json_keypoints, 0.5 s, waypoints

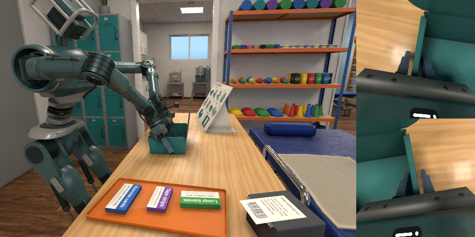R 536 -127 25, 50 -14 -85, 4 -98 19, 26. L 532 119 25, 49 16 -86, -1 -98 -19, 26. Base. Camera 656 -975 386, -10 96 -25, 100 10 -1
{"right": {"points": [476.3, -109.8, 127.8, 535.5, -104.3, 21.1, 537.3, -149.8, 29.8]}, "left": {"points": [472.7, 99.4, 127.8, 531.6, 96.0, 20.8, 531.9, 141.3, 29.5]}, "base": [0.0, 0.0, 0.000]}

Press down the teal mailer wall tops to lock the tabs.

{"right": {"points": [478.3, -112.9, 107.8, 537.9, -110.4, 1.2, 539.1, -155.0, 10.6]}, "left": {"points": [472.7, 100.8, 107.2, 532.1, 100.1, 0.5, 532.0, 144.7, 9.9]}, "base": [0.2, 0.0, 0.000]}
